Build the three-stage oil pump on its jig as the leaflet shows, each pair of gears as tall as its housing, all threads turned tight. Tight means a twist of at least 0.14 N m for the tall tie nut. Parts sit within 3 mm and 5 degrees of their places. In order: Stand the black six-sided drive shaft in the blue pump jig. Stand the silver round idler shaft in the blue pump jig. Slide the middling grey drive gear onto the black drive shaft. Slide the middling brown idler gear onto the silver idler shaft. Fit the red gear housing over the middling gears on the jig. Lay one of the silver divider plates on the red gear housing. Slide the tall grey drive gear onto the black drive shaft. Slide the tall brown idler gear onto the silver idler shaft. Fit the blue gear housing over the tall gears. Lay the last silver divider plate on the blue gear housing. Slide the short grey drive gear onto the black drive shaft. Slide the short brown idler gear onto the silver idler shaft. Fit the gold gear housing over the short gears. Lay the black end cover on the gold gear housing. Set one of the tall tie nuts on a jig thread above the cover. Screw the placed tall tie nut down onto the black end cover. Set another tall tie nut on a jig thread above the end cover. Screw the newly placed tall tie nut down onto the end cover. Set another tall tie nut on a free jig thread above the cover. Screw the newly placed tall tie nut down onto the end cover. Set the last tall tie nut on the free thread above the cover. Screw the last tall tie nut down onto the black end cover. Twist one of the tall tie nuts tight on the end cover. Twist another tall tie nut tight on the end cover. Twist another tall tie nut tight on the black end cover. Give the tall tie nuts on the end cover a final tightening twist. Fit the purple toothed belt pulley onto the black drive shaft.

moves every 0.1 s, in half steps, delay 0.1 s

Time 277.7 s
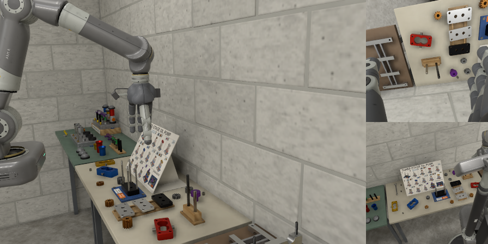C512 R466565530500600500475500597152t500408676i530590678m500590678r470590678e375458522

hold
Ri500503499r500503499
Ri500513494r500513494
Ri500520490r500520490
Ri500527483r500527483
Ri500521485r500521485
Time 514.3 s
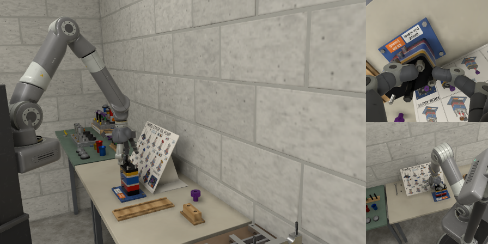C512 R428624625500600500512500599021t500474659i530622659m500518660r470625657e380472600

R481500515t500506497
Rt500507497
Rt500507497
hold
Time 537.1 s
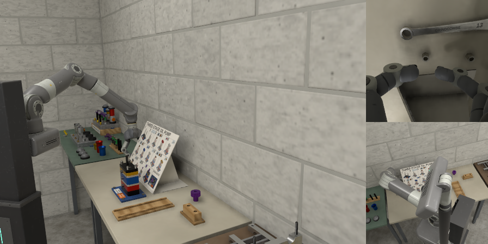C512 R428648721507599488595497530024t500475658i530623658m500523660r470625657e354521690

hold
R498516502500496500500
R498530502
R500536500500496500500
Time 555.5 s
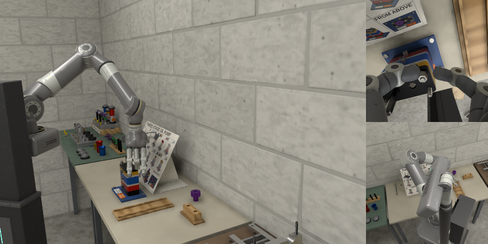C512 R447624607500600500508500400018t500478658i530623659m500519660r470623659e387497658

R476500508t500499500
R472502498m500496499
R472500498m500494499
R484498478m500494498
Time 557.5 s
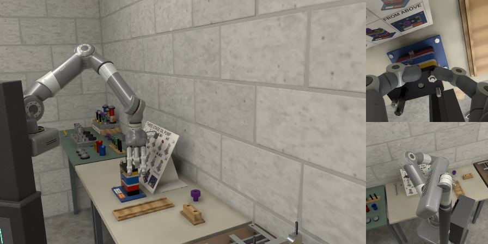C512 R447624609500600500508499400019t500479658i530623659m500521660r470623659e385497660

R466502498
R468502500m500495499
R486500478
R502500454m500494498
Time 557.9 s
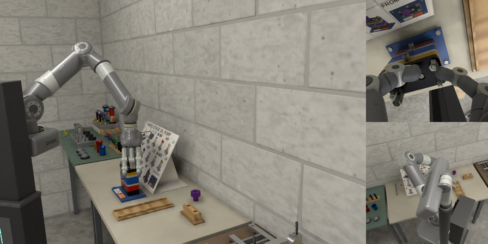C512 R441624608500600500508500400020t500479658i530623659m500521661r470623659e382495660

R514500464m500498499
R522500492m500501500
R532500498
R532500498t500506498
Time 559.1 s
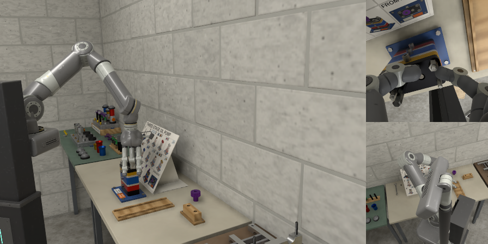C512 R441624608500600500508500400020t500479657i530623659m500521661r470623658e382495660

R514500464m500498499
R522500490t500501500m500501500
R532500498
R532500498t500506498
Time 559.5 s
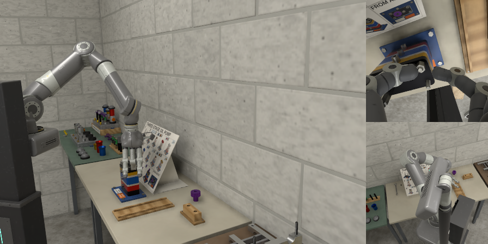C512 R444624604500600500509500400021t500474659i530623658m500519660r470623658e386495657

R518500518t500507498e498514516
R498500544t500507498
R484500536t500503499
R476500508t500499500
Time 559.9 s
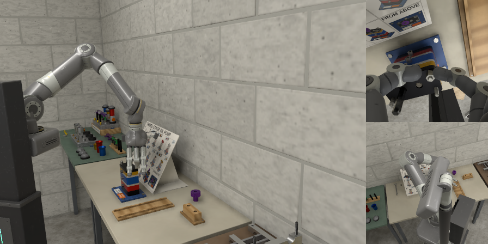C512 R447624609500600499508499400019t500480658i530623658m500522661r470623658e385497660

R470502498m500496499
R470502498m500494498
R484500478m500494498
R502500454m500494498
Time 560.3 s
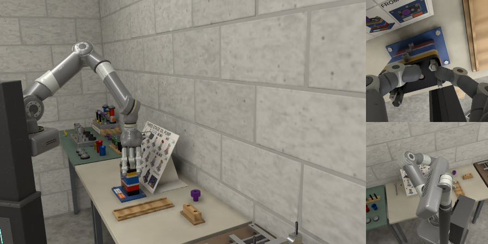C512 R441624608500600500508500400019t500479657i530623658m500521661r470623658e382495660

R516500464m500498499
R524500492m500501500
R532500498m500502501
R532500494t500506498
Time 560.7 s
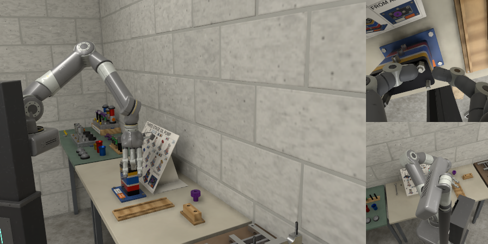C512 R444624604500600500509500400021t500474659i530623658m500518659r470623658e386495657

R518500504t500507498
R502500518t500507497
R498500518
R500500508t500501499
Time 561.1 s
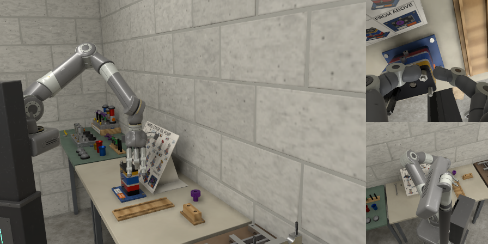C512 R447624606500600500508500400016t500480657i530623658m500519660r470623658e387497658

Rt500499501
Rt500498501
R498500504
R498500516
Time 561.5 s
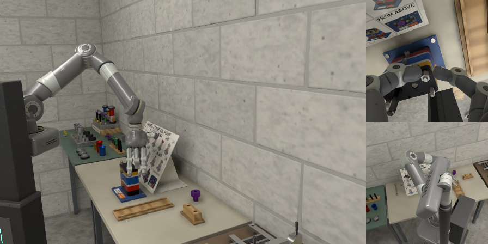C512 R447624606500600500508500400017t500479657i530623658m500519660r470623658e386497658

R496500524
R486500514
R476500500
R466502498
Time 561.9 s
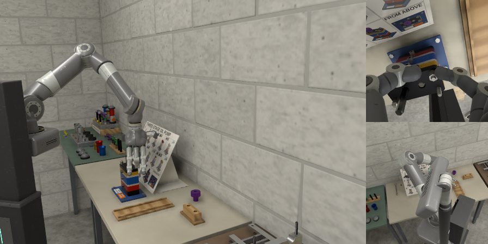C512 R446624609501600499508499400021t500479658i530623658m500523661r470623658e384496660

R470500500m500495498
R486500478
R502500454m500494497
R514500464m500498499
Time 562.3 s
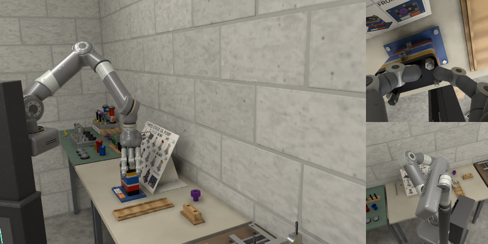C512 R442624606500600500508500400018t500479658i530623658m500519660r470623658e383494659

R522500490m500500501
R530500496m500501501
R532502494t500506498e516520502
R516502504
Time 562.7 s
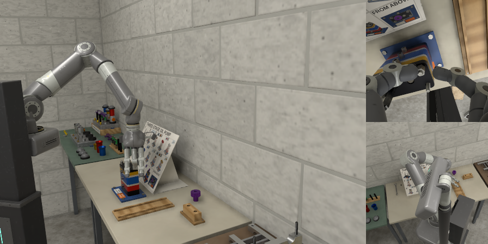C512 R446624604500600500509500400021t500474659i530623658m500519660r470623658e387495657

R498502516t500507498
R486500516500500500500t500506498
R482500506t500503499
R488500500t500499500
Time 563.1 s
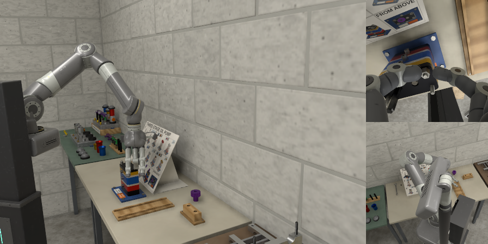C512 R445624606500600500508500400015t500480657i530623658m500519660r470623658e386497659

hold
Rt500498501
hold
R500496502t500497500m500502500
R496482514500502500500t500498500
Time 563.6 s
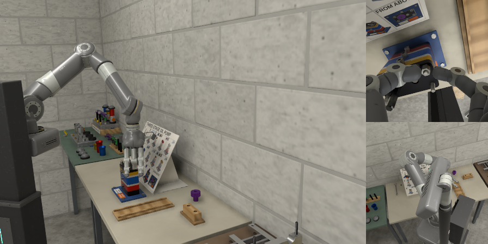C512 R444624606500600500508500400017t500479658i530623658m500519660r470623658e385496659

R494466528500504500500t500498500m500502500
R492460552500508500500
R489462572500512500500
R487466588500514500500
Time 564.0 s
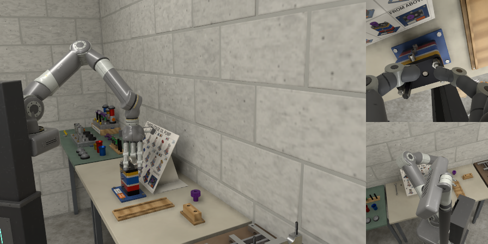C512 R443618613500600500505500400021t500477658i530623658m500521660r470623658e378493662

R485470596502516500500
R485470600502516498500
R485470600502516500500e428508541
R483470600502516500500e434512536
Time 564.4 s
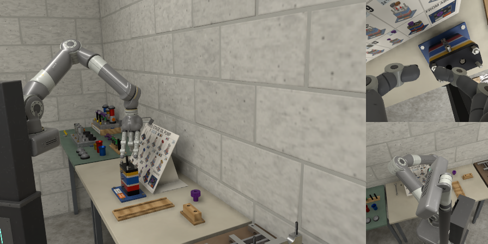C512 R440610634501600500492501400021t500477658i530623658m500521660r470623658e362492670

R485470602500516500500
R485470600500516500500
R485474598502516500500
R483486598502512500500
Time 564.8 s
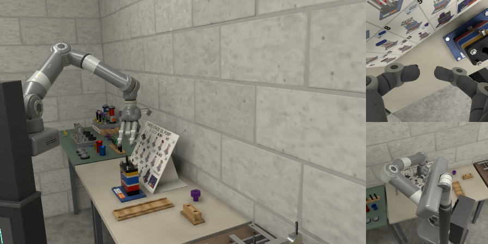C512 R437603656502600500479500402021t500477658i530623658m500521660r470623658e347495678

R481498598502508500500
R477512598502506500500
R473526594
R473536592
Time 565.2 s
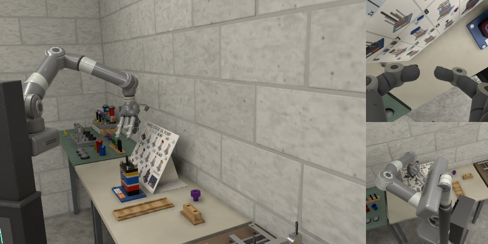C512 R432602678502600501472501404021t500477658i530623658m500521660r470623658e338500683

R473540594
R473540596500498502500
R471540594e480550522
R471540592
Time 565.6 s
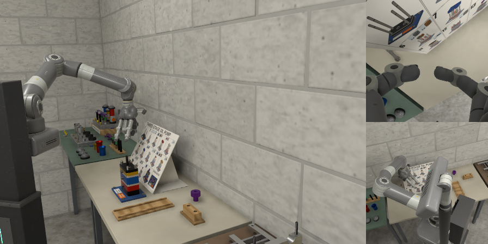C512 R426611700501600500472500404021t500477658i530623658m500521660r470623658e332509689

R471540592
R475540592
R477542590
R483544580
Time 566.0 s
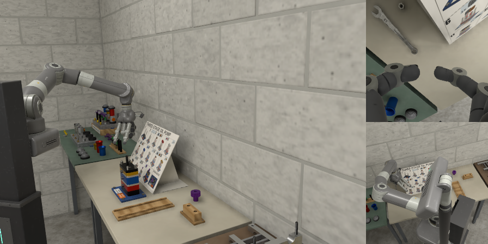C512 R419620721501600500472500404021t500477658i530623658m500521660r470623658e329521693

R493544570500500500500
R506546558
R516550550500498500500
R520550544500498500500
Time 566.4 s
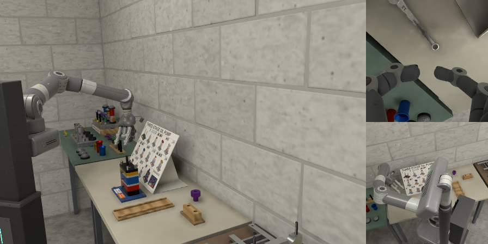C512 R417630737501600498472499404021t500477658i530623658m500521660r470623658e332532696

R524550540500498500500
R526548534500500500500
R530546528500502498500
R534538512500502496500
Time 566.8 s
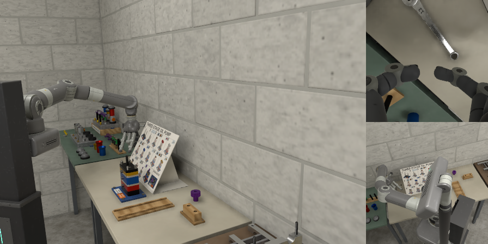C512 R422642746500600497473497404021t500477658i530623658m500521660r470623658e342544697

R542530494500504496500
R550520478500508494500e522526496
R554514466500510492500
R554514460498512492500
